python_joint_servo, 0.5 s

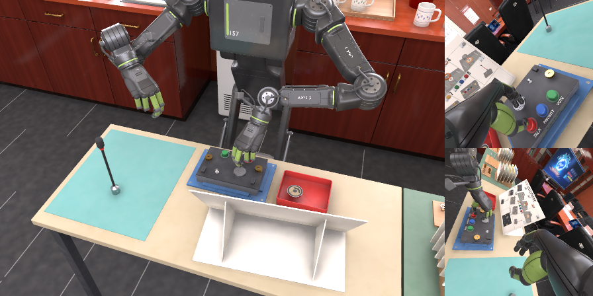R joints 53 32 -22 100 72 -100 -18, 498 -177 1084, 0 0 -100, 50 87 0, 31, tips 15 24 124, 24 70 125, 6 70 125, -10 40 66, -21 40 59. L joints 61 43 -90 122 27 -68 69, 417 88 877, 0 0 -100, -94 34 0, 29, tips 15 -25 125, 24 -69 126, 7 -69 125, -10 -40 66, -21 -39 59. Torso joints 472. Base. Camera 1280 328 1789, -68 -25 -69, -32 95 -2
right.servo_j([0.928, 0.567, -0.376, 1.747, 1.261, -1.748, -0.318])
right.gripper.move(0.031)
right.move_thumb(0.015, 0.024, 0.124)
right.move_index(0.024, 0.070, 0.125)
right.move_middle(0.006, 0.070, 0.125)
right.move_ring(-0.010, 0.040, 0.066)
right.move_little(-0.021, 0.040, 0.059)
left.servo_j([1.064, 0.748, -1.569, 2.124, 0.474, -1.194, 1.197])
left.gripper.move(0.029)
left.move_thumb(0.015, -0.025, 0.125)
left.move_index(0.024, -0.069, 0.126)
left.move_middle(0.007, -0.069, 0.125)
left.move_ring(-0.010, -0.040, 0.066)
left.move_little(-0.021, -0.039, 0.059)
torso.move(0.472)
base.move(0.000, 0.000, 0.000)

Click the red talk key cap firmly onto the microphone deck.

right.servo_j([0.930, 0.564, -0.379, 1.739, 1.259, -1.747, -0.322])
right.move_thumb(0.016, 0.024, 0.124)
right.move_index(0.024, 0.069, 0.125)
right.move_middle(0.006, 0.069, 0.125)
right.move_little(-0.022, 0.040, 0.059)
left.servo_j([1.043, 0.747, -1.575, 2.098, 0.454, -1.168, 1.194])
left.move_thumb(0.015, -0.025, 0.124)
left.move_ring(-0.010, -0.040, 0.067)
